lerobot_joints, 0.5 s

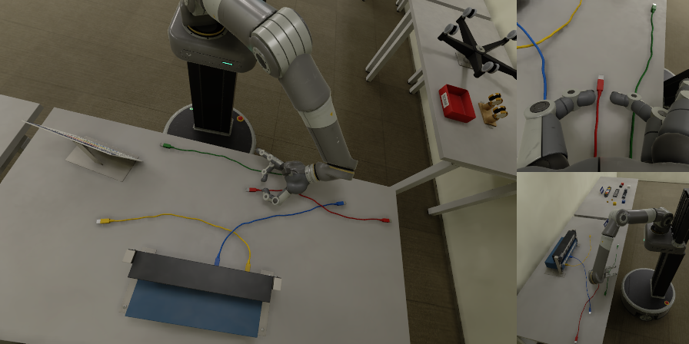R joints -33 69 27 78 157 -105 103, 489 287 46, 9 -73 -68, -98 -19 7, 22, tips 0 -24 157, 30 125 157, 0 22 160, -30 125 157. Torso joints 768. Base. Camera 801 163 820, -42 12 -90, -11 98 18
{"j1.pos": -33.2, "j2.pos": 69.3, "j3.pos": 26.9, "j4.pos": 78.3, "j5.pos": 157.3, "j6.pos": -105.0, "j7.pos": 103.1, "grip.pos": 15, "thumb_x.pos": 0.0, "thumb_y.pos": -23.9, "thumb_z.pos": 157.4, "index_x.pos": 30.3, "index_y.pos": 124.8, "index_z.pos": 156.8, "middle_x.pos": 0.0, "middle_y.pos": 21.6, "middle_z.pos": 159.6, "ring_x.pos": -30.3, "ring_y.pos": 124.9, "ring_z.pos": 156.9, "t1.pos": 767.8, "forward.pos": 0.0, "left.pos": 0.0, "turn_left.pos": 0.0}

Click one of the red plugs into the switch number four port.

{"j1.pos": -30.1, "j2.pos": 72.9, "j3.pos": 26.9, "j4.pos": 77.3, "j5.pos": 156.0, "j6.pos": -103.3, "j7.pos": 101.8, "grip.pos": 15, "thumb_x.pos": 0.0, "thumb_y.pos": -24.6, "thumb_z.pos": 157.5, "index_x.pos": 30.3, "index_y.pos": 124.1, "index_z.pos": 157.0, "middle_x.pos": 0.0, "middle_y.pos": 21.5, "middle_z.pos": 159.6, "ring_x.pos": -30.3, "ring_y.pos": 124.3, "ring_z.pos": 156.7, "t1.pos": 767.9, "forward.pos": 0.2, "left.pos": 0.0, "turn_left.pos": 0.0}
